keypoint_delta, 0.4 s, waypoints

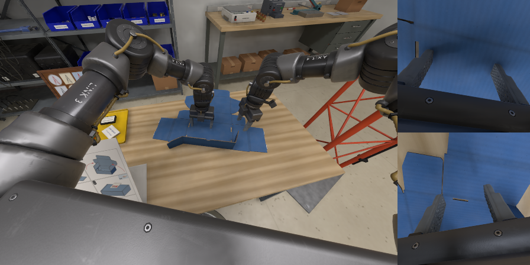R 217 499 428, -7 100 2, 25 3 -97, 60. L 16 545 457, 0 100 1, 99 0 -14, 90. Base. Head 10 54. Camera 559, 0 80 60, 100 0 0

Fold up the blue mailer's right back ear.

R515508532464499477539502521 L500519501504500497495500499 B500500500
